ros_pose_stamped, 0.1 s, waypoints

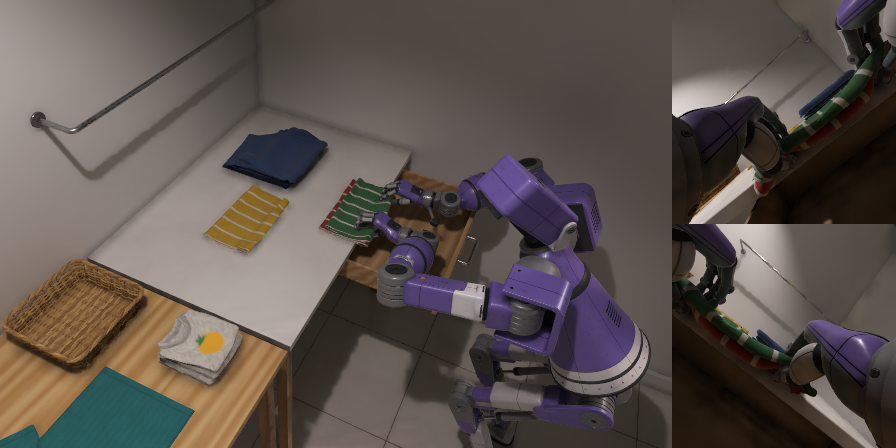R 633 -201 834, 77 7 -63, 61 20 77, 2, tips 16 38 125, 22 56 127, 3 54 126, -12 49 123. L 626 -35 833, 76 8 -64, -65 7 -76, 25, tips 15 -26 123, 21 -65 124, 4 -68 125, -12 -66 122. Base. Camera 125 1119 2032, 34 -64 -69, -86 -51 5
right_pose: {position: {x: 0.6334, y: -0.2012, z: 0.8344}, orientation: {x: 0.559, y: 0.710, z: 0.295, w: 0.310}}
right_gripper: {position: 0.0015}
right_thumb: {thumb_x: 0.0162, thumb_y: 0.0382, thumb_z: 0.1255}
right_index: {index_x: 0.0217, index_y: 0.0560, index_z: 0.1272}
right_middle: {middle_x: 0.0027, middle_y: 0.0535, middle_z: 0.1260}
right_ring: {ring_x: -0.0123, ring_y: 0.0493, ring_z: 0.1227}
left_pose: {position: {x: 0.6261, y: -0.0348, z: 0.8335}, orientation: {x: -0.629, y: 0.653, z: -0.258, w: 0.333}}
left_gripper: {position: 0.0255}
left_thumb: {thumb_x: 0.0152, thumb_y: -0.0260, thumb_z: 0.1234}
left_index: {index_x: 0.0211, index_y: -0.0652, index_z: 0.1243}
left_middle: {middle_x: 0.0044, middle_y: -0.0679, middle_z: 0.1247}
left_ring: {ring_x: -0.0122, ring_y: -0.0660, ring_z: 0.1218}
base: {forward: 0.0000, left: 0.0000, turn_left: 0.000}

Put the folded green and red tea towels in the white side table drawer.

right_pose: {position: {x: 0.6329, y: -0.2014, z: 0.8290}, orientation: {x: 0.561, y: 0.713, z: 0.290, w: 0.304}}
right_gripper: {position: 0.0000}
right_thumb: {thumb_x: 0.0202, thumb_y: 0.0776, thumb_z: 0.1045}
right_index: {index_x: 0.0184, index_y: 0.0281, index_z: 0.1141}
right_middle: {middle_x: 0.0050, middle_y: 0.0414, middle_z: 0.1197}
right_ring: {ring_x: -0.0114, ring_y: 0.0426, ring_z: 0.1190}
left_pose: {position: {x: 0.6264, y: -0.0350, z: 0.8331}, orientation: {x: -0.629, y: 0.655, z: -0.260, w: 0.327}}
left_gripper: {position: 0.0326}
left_thumb: {thumb_x: 0.0152, thumb_y: -0.0231, thumb_z: 0.1244}
left_index: {index_x: 0.0211, index_y: -0.0706, index_z: 0.1254}
left_middle: {middle_x: 0.0044, middle_y: -0.0710, middle_z: 0.1252}
left_ring: {ring_x: -0.0122, ring_y: -0.0713, ring_z: 0.1217}
base: {forward: -0.0002, left: -0.0001, turn_left: 0.000}
